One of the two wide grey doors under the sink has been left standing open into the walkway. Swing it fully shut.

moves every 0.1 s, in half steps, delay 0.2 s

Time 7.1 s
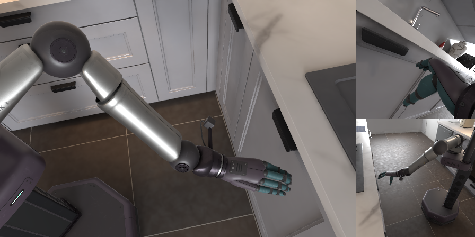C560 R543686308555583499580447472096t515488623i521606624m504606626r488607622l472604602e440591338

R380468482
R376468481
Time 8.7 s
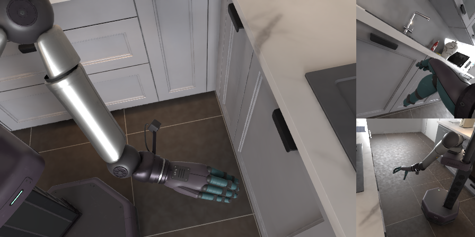C560 R510677303555583499580446472096t515488623i521606624m504606626r488607622l472604602e429576344

hold
hold
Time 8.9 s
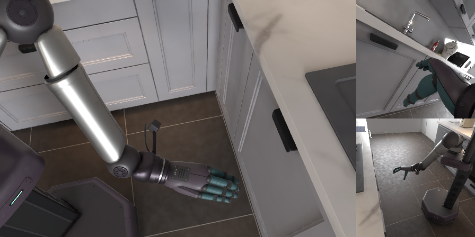C560 R510677303555583499580446472096t515488623i521606624m504606626r488607622l472604602e429576344

done
